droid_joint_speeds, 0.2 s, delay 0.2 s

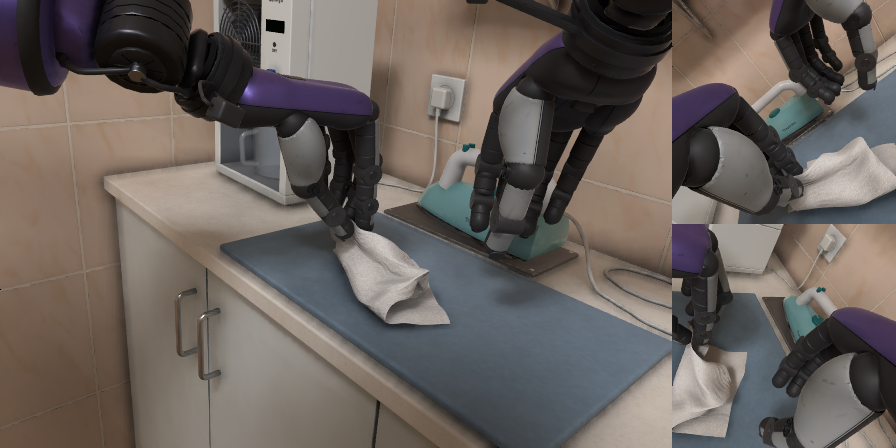R joints -22 147 13 110 100 -22 61, 806 -411 969, -1 12 -99, 100 -5 -2, 48, tips 26 45 218, 37 119 219, 7 119 219, -22 120 213, -49 124 191. L joints 103 10 -99 85 -125 34 -129, 861 -238 943, 24 -28 -93, -61 70 -37, 0, tips 27 -68 218, 38 -92 221, 7 -92 220, -22 -89 213, -48 -92 192. Torso joints 337. Camera 169 -256 1204, 93 5 -37, 8 -99 7

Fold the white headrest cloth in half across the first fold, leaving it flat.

[-0.25, -0.02, 0.44, 0.06, -0.54, -0.64, 1.13, 0.71, 0.000, 0.000, 0.000, 0.000, 0.000, 0.000, 0.000, 0.000, 0.000, 0.000, 0.000, 0.000, 0.000, 0.000, 0.000, 0.00, 0.00, 0.00, 0.00, -0.01, 0.00, 0.01, 1.00, 0.000, 0.000, 0.000, 0.000, 0.000, 0.000, 0.000, 0.000, 0.000, 0.000, 0.000, 0.000, 0.000, 0.000, 0.000, 0.003]
